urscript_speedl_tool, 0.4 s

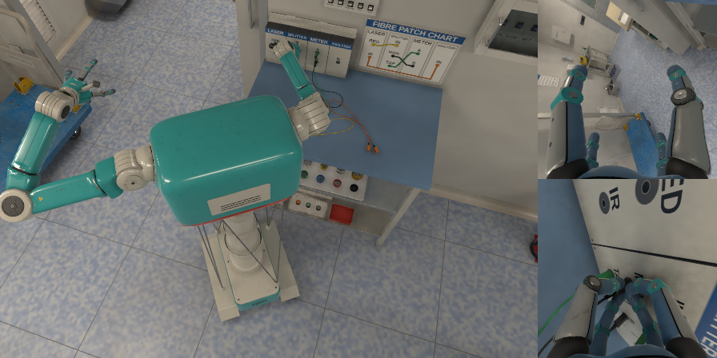R 114 1265 1382, 28 69 66, 86 -49 15, 5, tips 0 -14 121, 6 0 117, 0 4 116, -13 0 121. L -589 936 896, 11 47 88, 91 30 -27, 126, tips 0 73 123, 73 0 123, 0 -73 123, -73 0 123. Base. Camera 1364, -1 87 49, 100 1 0

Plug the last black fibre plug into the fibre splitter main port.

speedl(in_tool([-0.012, -0.009, -0.023, -0.02, 0.02, 0.00]), a=5) # right
rq_move(255) # right
set_thumb([0.000, 0.000, 0.000]) # right
set_index([0.000, 0.000, 0.000]) # right
set_middle([0.000, 0.000, 0.000]) # right
set_ring([0.000, 0.000, 0.000]) # right
speedl(in_tool([0.000, -0.001, 0.001, 0.00, 0.00, 0.00]), a=5) # left
rq_move(0) # left
set_thumb([0.000, 0.000, 0.000]) # left
set_index([0.000, 0.000, 0.000]) # left
set_middle([0.000, 0.000, 0.000]) # left
set_ring([0.000, 0.000, 0.000]) # left
set_base([0.000, 0.000, 0.000])
